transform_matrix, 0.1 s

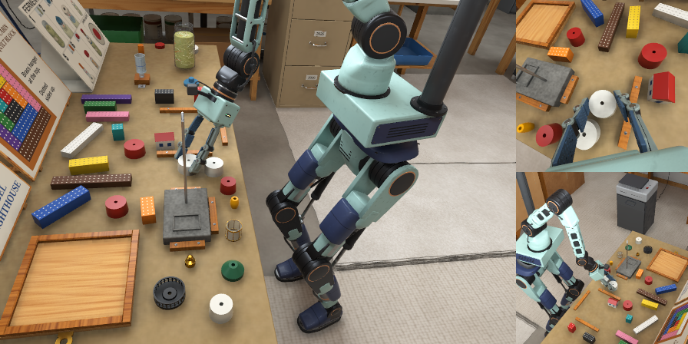R 493 -15 33, 52 20 -83, 36 -93 0, 55. Camera 643 755 644, -32 -70 -64, -94 34 9
matrix: 0.777 0.357 0.518 0.493 0.297 -0.934 0.198 -0.015 0.555 0.000 -0.832 0.033; gripper: 0.055

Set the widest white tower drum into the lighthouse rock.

matrix: 0.774 0.369 0.514 0.493 0.311 -0.929 0.199 -0.014 0.551 0.005 -0.834 0.036; gripper: 0.046
